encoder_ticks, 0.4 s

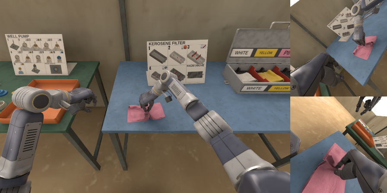R joints 1 65 -44 28 76 -81 -86, 594 -8 18, 1 0 -100, -18 98 0, 0, tips 14 37 125, 17 51 125, 6 45 63, -10 43 56, -22 42 51. L joints 61 43 -52 112 52 -84 -6, 494 241 168, 16 -7 -99, -90 41 -17, 9, tips 15 -30 124, 15 -64 125, 6 -44 74, -10 -40 66, -21 -39 60. Torso joints 552. Base. Head 0 45. Camera 115 1 616, 70 0 -71, 0 -100 0
2056,2784,1543,2371,2917,1123,1070,0,14,37,125,17,51,125,6,45,63,-10,43,56,-22,42,51,2747,2539,1452,3320,2641,1087,1978,9,15,-30,124,15,-64,125,6,-44,74,-10,-40,66,-21,-39,60,552,0,0,2048,2047,2561

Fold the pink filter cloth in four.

2053,2786,1535,2372,2907,1123,1079,19,15,19,124,15,73,126,6,44,69,-10,41,63,-21,39,57,2747,2539,1452,3320,2641,1087,1978,10,15,-29,124,15,-64,125,6,-44,74,-10,-40,66,-21,-40,59,552,0,0,2048,2046,2561
